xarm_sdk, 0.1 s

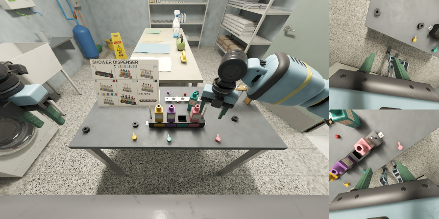R 481 -197 978, 1 -1 -100, -42 -91 1, 69. L 377 357 1057, 1 -1 -100, 15 -99 1, 52. Base. Head 0 48. Camera 177 -1 1334, 67 0 -74, 0 -100 0
right.set_servo_cartesian([480.9, -196.8, 978.0, 179.6, -0.8, -24.8])
right.set_gripper_position(533)
left.set_servo_cartesian([377.0, 356.8, 1056.7, 179.5, -0.7, 8.6])
left.set_gripper_position(403)
base.move(0.0, 0.0, 0.0)
head.move(0.0, 48.0)

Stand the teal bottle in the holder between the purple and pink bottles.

right.set_servo_cartesian([485.0, -196.4, 976.1, 179.4, -0.6, -24.8])
left.set_servo_cartesian([381.3, 357.3, 1055.0, 179.5, -0.5, 8.7])
base.move(32.9, 3.5, 0.0)
